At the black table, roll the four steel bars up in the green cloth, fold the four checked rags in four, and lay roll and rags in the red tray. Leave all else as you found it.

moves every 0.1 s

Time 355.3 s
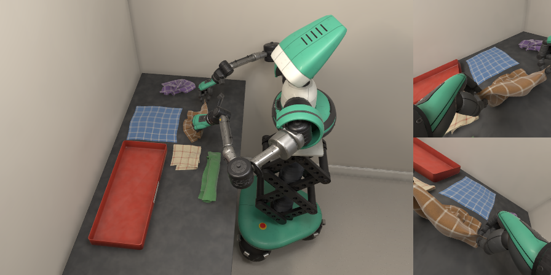C548 R492828612498599483400499507000t515540623i517555624m507545563r489543556l478542551e587791672 L488822559504594533599502484000t516458622i516445624m507455563r490457556l478458551e528778455

hold
hold
R502501503
R501500500
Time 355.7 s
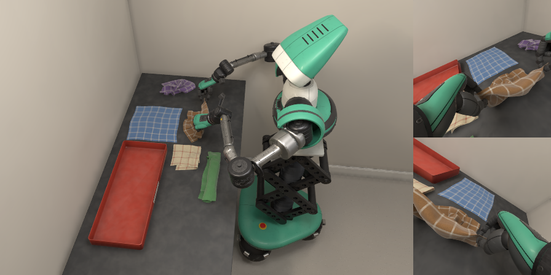C548 R492826612496599484400497507000t515540623i517555624m507545563r489543556l478542551e586791672 L489821559503594533599503484000t516458622i516445624m507455563r490457556l478458551e528778456

R500500497
R499500495
hold
hold
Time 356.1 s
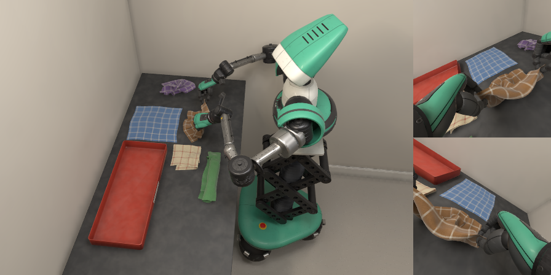C548 R492826610496598483400497507000t515540623i517555624m507545563r489543556l478542551e584793670 L490821560503595532599503484000t516458622i516445624m507455563r490457556l478458551e528778456

R499499500 L499499500
hold
hold
hold
hold
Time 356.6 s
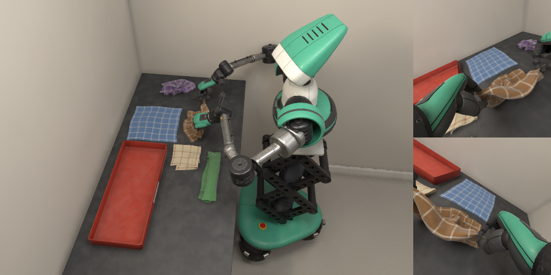C548 R491826610496598483400497507000t515540623i517555624m507545563r489543556l478542551e583793670 L489821560503595532599503484000t516458622i516445624m507455563r490457556l478458551e528778456

hold
hold
Re501506497
Re503518492
Re504529485
